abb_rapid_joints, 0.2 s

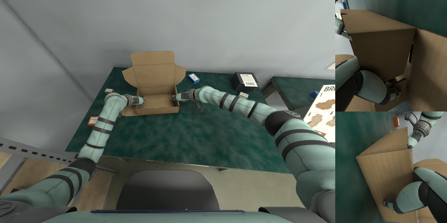R joints 59 42 -65 79 103 -26 -69, 587 -60 808, 54 19 -82, -5 98 19, 4, tips 11 37 103, 17 53 104, 3 55 105. L joints 26 18 -9 95 54 -67 -68, 584 177 809, 73 19 -65, -13 98 14, 0, tips 12 -31 104, 18 -41 105, 3 -41 104. Torso joints 234. Base. Head 0 49. Camera 139 -1 1346, 55 0 -83, 0 -100 0
T_ROB_R: MoveAbsJ [58.8,41.7,-65.0,79.4,103.2,-26.5,-69.1], vmax, fine, tool0;
T_ROB_R: g_MoveTo 4.2;
T_ROB_R: Set_thumb [10.5,36.8,103.2];
T_ROB_R: Set_index [17.0,52.7,104.3];
T_ROB_R: Set_middle [3.1,54.6,105.2];
T_ROB_L: MoveAbsJ [25.7,18.3,-9.0,95.3,54.4,-67.5,-67.6], vmax, fine, tool0;
T_ROB_L: g_MoveTo 0.0;
T_ROB_L: Set_thumb [12.1,-31.3,103.8];
T_ROB_L: Set_index [17.8,-41.2,105.2];
T_ROB_L: Set_middle [2.5,-40.8,103.9];
Set_torso [233.8];
Set_base [0.0,0.0,0.0];
Set_head [0.1,48.6];

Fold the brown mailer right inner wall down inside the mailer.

T_ROB_R: MoveAbsJ [57.7,40.4,-64.7,78.0,103.1,-26.3,-71.7], vmax, fine, tool0;
T_ROB_R: g_MoveTo 0.0;
T_ROB_R: Set_thumb [14.4,51.8,96.7];
T_ROB_R: Set_index [17.3,46.1,101.7];
T_ROB_R: Set_middle [3.3,48.6,102.2];
T_ROB_L: MoveAbsJ [25.9,18.3,-9.1,94.5,54.6,-67.5,-67.8], vmax, fine, tool0;
T_ROB_L: Set_thumb [16.0,-60.5,88.8];
T_ROB_L: Set_index [14.8,-20.7,93.7];
T_ROB_L: Set_middle [3.7,-37.9,102.9];
Set_torso [233.0];
Set_base [-0.1,0.1,0.0];
